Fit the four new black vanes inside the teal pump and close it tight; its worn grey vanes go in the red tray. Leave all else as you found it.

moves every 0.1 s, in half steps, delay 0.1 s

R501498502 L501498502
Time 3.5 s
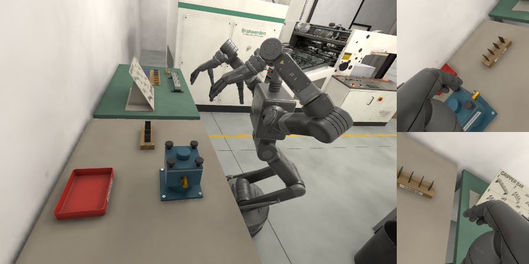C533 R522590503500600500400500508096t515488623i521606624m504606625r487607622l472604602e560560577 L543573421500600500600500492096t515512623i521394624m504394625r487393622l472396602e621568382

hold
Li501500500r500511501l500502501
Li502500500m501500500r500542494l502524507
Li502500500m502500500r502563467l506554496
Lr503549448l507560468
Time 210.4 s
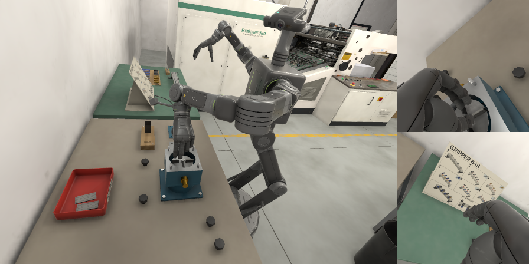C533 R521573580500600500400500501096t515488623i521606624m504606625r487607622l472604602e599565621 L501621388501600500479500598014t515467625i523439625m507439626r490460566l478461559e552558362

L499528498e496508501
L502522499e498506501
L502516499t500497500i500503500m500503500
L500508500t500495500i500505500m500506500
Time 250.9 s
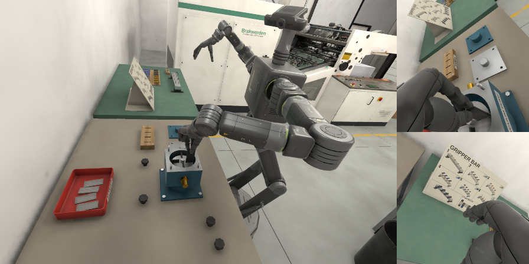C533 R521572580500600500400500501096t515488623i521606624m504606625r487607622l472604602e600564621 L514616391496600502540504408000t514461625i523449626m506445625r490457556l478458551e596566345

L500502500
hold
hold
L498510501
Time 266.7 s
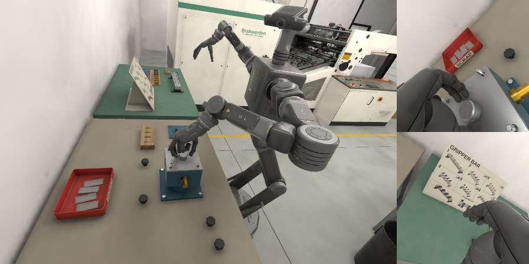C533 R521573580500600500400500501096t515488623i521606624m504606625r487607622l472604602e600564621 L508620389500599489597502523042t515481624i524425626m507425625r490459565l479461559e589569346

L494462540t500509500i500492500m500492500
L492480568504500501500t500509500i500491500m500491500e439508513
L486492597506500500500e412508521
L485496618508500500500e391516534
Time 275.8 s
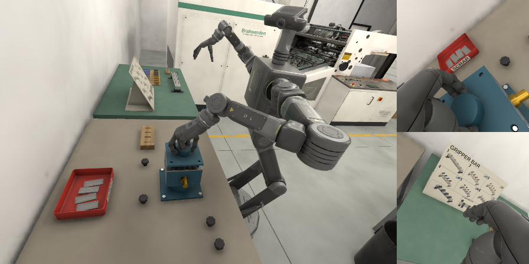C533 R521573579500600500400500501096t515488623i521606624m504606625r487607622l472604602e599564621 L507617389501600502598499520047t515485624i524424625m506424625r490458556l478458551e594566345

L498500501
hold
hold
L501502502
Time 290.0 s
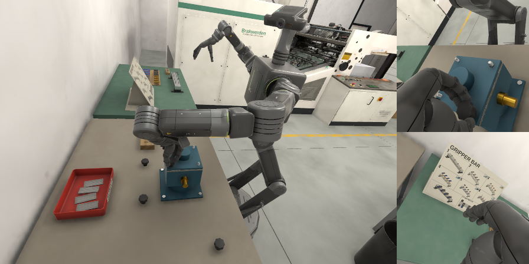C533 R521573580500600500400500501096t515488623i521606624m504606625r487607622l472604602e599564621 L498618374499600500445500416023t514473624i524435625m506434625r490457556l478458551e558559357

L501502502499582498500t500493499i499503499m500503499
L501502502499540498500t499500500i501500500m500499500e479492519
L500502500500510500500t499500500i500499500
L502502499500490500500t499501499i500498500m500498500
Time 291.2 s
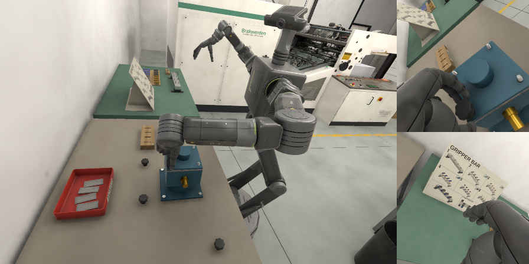C533 R521573579500600500400500501096t515488623i521606624m504606625r487607622l472604602e599564621 L498619374501600499529499404037t514479624i524428625m506428625r490460563l478460555e574561350

L499496503501402502500r500500502l501500502
L499496503501412502500
L499498503501418502500l500500502
L499498503501420502500l500500502
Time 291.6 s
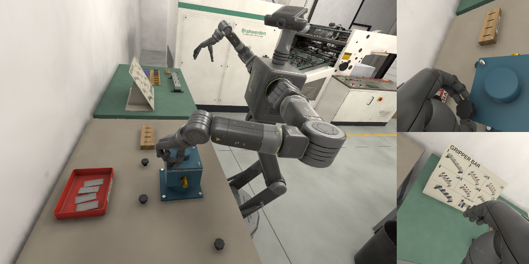C533 R522572579500600500400500501096t515488623i521606624m504606625r487607622l472604602e599564621 L498618374500600499584499445037t514479624i524428625m507428625r490460566l479461558e591565346

L500498500500420500500
L500498500500420500500
L498500501500418500500
L496500501500414500500
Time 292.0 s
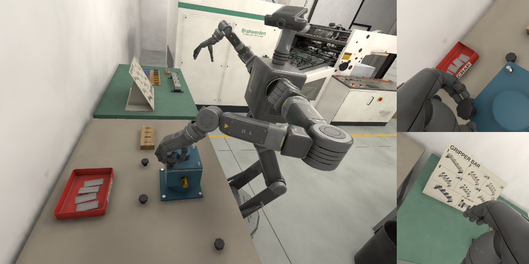C533 R522572579500600500400500501096t515488623i521606624m504606625r487607622l472604602e599564621 L498618374500600500600500501037t514479624i524428625m507428625r490460566l478461559e596566345

L496498501500410500500e452480507
L497498499500400500500
L497500499500388500500e401466525
L497502499499382498500
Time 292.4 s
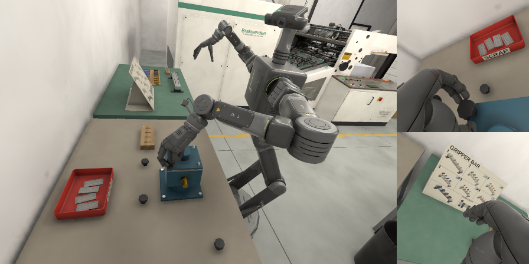C533 R521572579500600500400500501096t515488623i521606624m504606625r487607622l472604602e600563621 L498618374500600501575500566037t514479624i524428625m507428625r490460566l478461559e586563346

L497496499499378498500e386464544
L498498501499378498500
L500498500499378498500t501499500i500501500m500501500e407486550
L500502500499380496500t501496500i500505500m500505500e421486550
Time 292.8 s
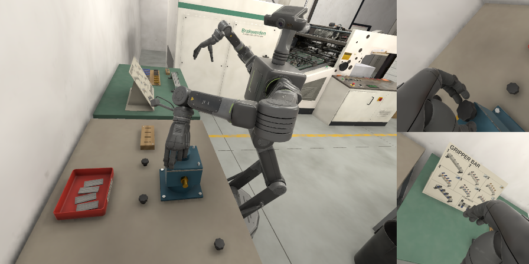C533 R521573580500600500400500501096t515488623i521606624m504606625r487607622l472604602e599564621 L498618374499600500496500600037t514479624i524428625m507428625r490460566l478461559e564557355

L500500500501382496500e432476551
L500496500499420498500t500496500i500505500m500505500e457476537
L502496499500468500500i500505500m500505500
Lt500497501i499500500m499500500
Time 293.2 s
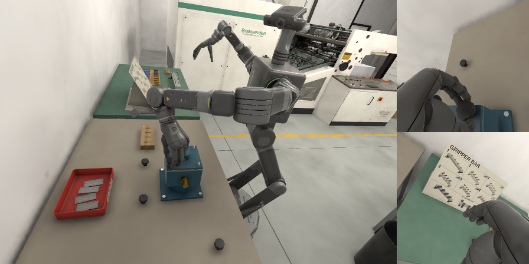C533 R521573580500600500400500501096t515488623i521606624m504606625r487607622l472604602e599564621 L498618374501600500433501574028t515475624i524433625m507432626r490460566l478461559e550553364

L502498499t501495499i499503499m499503498
L500498500500504500500t501487496i499506498m500506497r500500497l501500498
L500500500500540500500t502480494i499511497m500510497
L502500499500586500500m500509497r500500497l501500497
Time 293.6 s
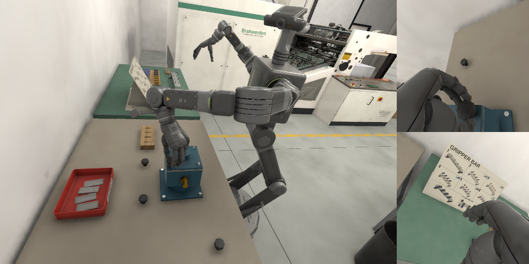C533 R521573580500600500400500501096t515488623i521606624m504606625r487607622l472604602e599564621 L498618374501600500436500577025t516474624i524434625m506434625r490460564l479461558e550552364

L502498499501612502500t501481495i498511497m500510497r500500497e561490460
L502498499501620502500r500500497l501500498
L502500499500620500500r500500497l500500498
L500500500500620500500r500500497l500500498
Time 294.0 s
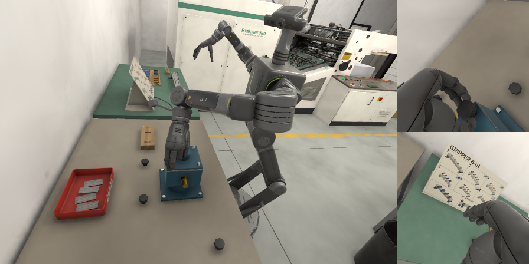C533 R521573580500600500400500501096t515488623i521606624m504606625r487607622l472604602e599564621 L498618374500600500513500599024t516473624i524434625m506434625r490461561l479461555e562552356

L500500500500618500500
L500500500500616500500r500499498l500499498
L502500499500606500500
L502500499501596502500
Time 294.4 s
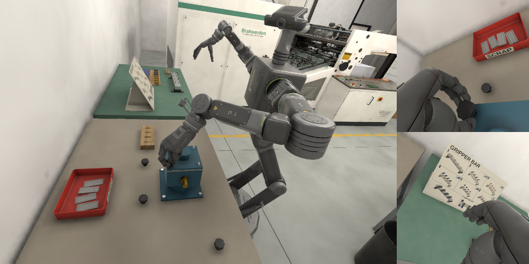C533 R521572579500600500400500501096t515488623i521606624m504606625r487607622l472604602e599564621 L498618374501600499584500554024t516473624i524434625m506434625r490460558l479460553e583560347

L500500500502590499500r500499499l500499499
L500500500502584499500
L500500500502580499500
L500500500502580499500r499499499l500499499
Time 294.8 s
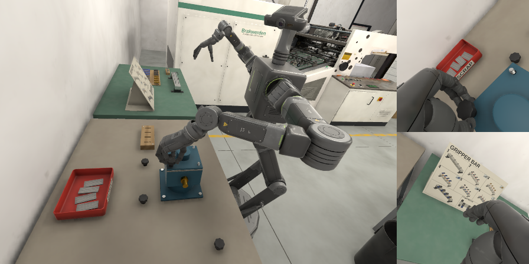C533 R521572579500600500400500501096t515488623i521606624m504606625r487607622l472604602e599564621 L498618374500600499600500492024t516473624i524434625m506434625r490459557l478459552e595566345

L500500500502580499500
L500500500502580499500
L500500500500582500500t500481494r500498499
L502500499500590500500
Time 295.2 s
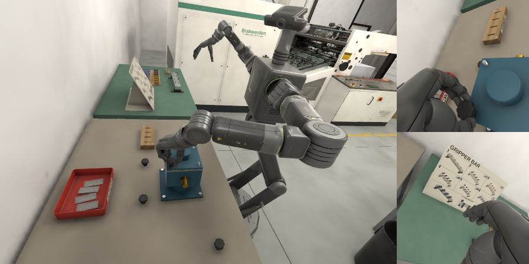C533 R521573579500600500400500501096t515488623i521606624m504606625r487607622l472604602e599564621 L498618374500600500578500437024t516473624i524434625m506434625r490458556l478458551e592565345

L500500500500596500500
L500500500500606500500
L500500500498614501500
L500500500498618501500
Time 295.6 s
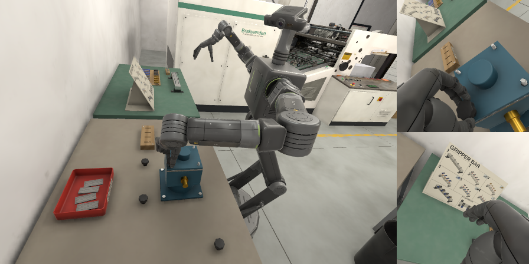C533 R521573580500600500400500501096t515488623i521606624m504606625r487607622l472604602e599564621 L498618374500600500515500401024t515473624i524434625m506434625r490457556l478458551e576561349

L501500502499620498500e393492554
L503500501499622498500e405482559
L502500499498620501500t501482495m499509497
L502498499498592501500t501491498i499504499m500504499
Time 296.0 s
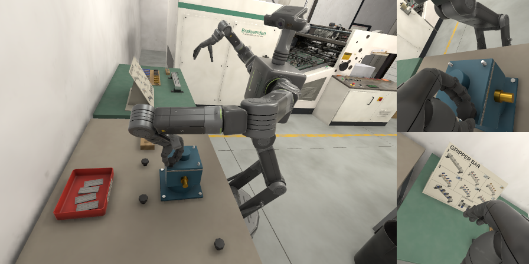C533 R521573579500600500400500501096t515488623i521606624m504606625r487607622l472604602e599564621 L498618374500600501432500427024t515474624i524435625m506435625r490457556l478458551e554559360

L502498499497550499500t500499500i500499500m500499500
L502500499497516499500t499500500
L502500499500496500500t499501500i500498500m500498500
L501500497500460500500t499501500i500498500m500497500
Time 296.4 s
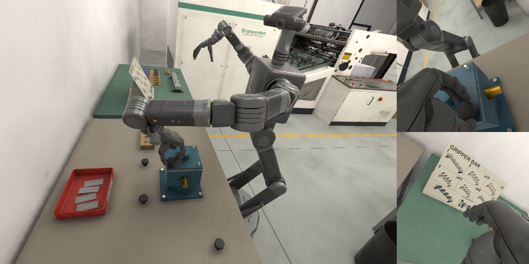C533 R521573580500600500400500501096t515488623i521606624m504606625r487607622l472604602e599564621 L498618374500600500412500452028t516476624i524433625m506433625r490457556l478458551e548558365

L501500497498416501500t499503500i500497500m500496500e540502468
L502498499498388501500t500504500i500497500m500496500
L502496499501382502500t500502500i500497500m500497500r500502502l500501502
L504498499501380502500r500501504l500501503e602506445
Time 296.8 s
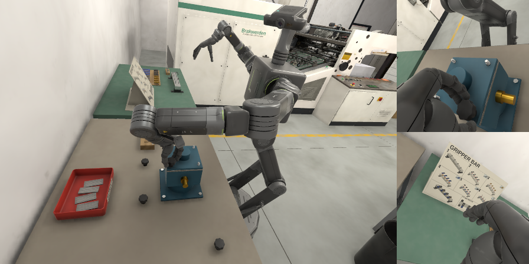C533 R521573580500600500400500501096t515488623i521606624m504606625r487607622l472604602e599564621 L497619374500600499458499409035t515479624i524429625m506429625r490457556l478458551e556559359

L502498499501380502500r500502507l501502505
L503496501501382502500i500499500l501501503
L501496502501390502500r500500504l501502503
L499496503501398502500r500500502l501502503
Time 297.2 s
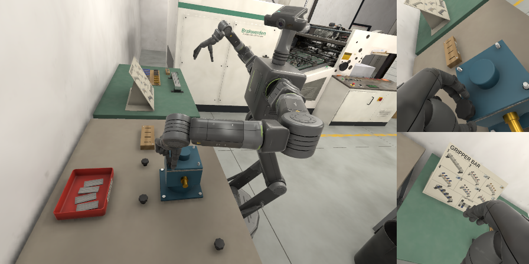C533 R521572579500600500400500501096t515488623i521606624m504606625r487607622l472604602e599564621 L498619374501600499543499410036t515479624i524428625m506428625r490459563l478460556e578562348

L499496503501408504500r500500502
L499498503501416502500r500500502l500500502
L499498503501420502500r500500502
L499498503500420500500
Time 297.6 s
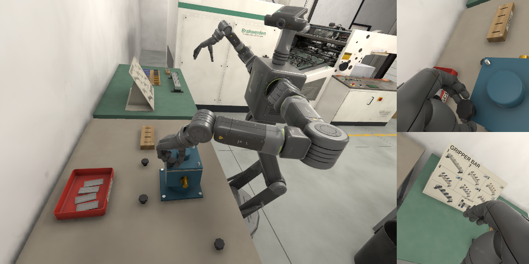C533 R522572579500600500400500501096t515488623i521606624m504606625r487607622l472604602e599564621 L498618374500600499589500455036t515479624i524427625m506428625r490459565l479462559e593566345

L500498500500420500500
L498500501500418500500
L498500501500414500500
L496498501500412500500
